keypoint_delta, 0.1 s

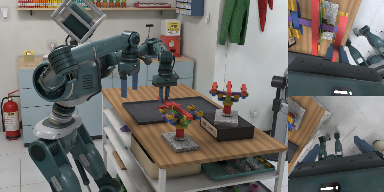R -50 408 1411, 0 100 0, -33 0 -95, 110. L 107 529 1674, 0 100 0, -95 0 -31, 17. Base. Camera 1551, 1 29 96, 100 -2 0

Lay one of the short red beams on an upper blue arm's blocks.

R500500500 L508513476506500500497499497
